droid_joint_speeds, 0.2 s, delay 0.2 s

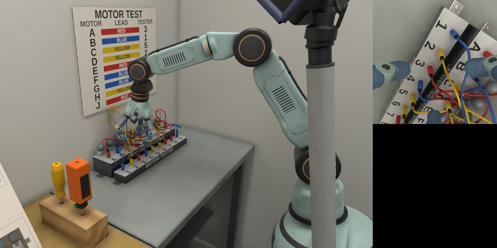R joints -15 18 82 -5 61 17, 533 134 149, 13 1 -99, 99 0 13, 71, tips 0 -37 139, 37 22 140, -44 24 141. Torso joints 136. Base. Camera -106 853 587, 48 -79 -37, -85 -53 3

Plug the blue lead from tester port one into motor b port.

[-0.15, -0.56, 0.53, -0.05, 0.04, 0.16, 0.58, 0.000, 0.000, 0.000, 0.000, 0.000, 0.000, 0.008, -0.004, 0.000, 0.000, 0.000, 0.000, 0.00]
